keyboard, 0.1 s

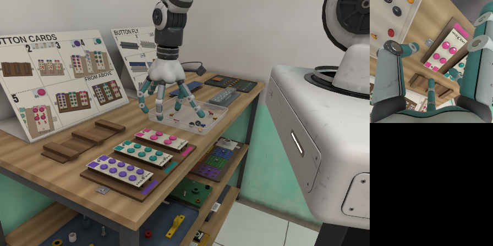R -36 293 742, 0 100 0, -71 0 -71, 89, tips 0 -53 147, 112 -36 130, 31 42 146, -31 43 146, -112 -36 130. Base. Camera 393, 3 41 91, 100 -8 0

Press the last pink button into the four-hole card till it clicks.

esc
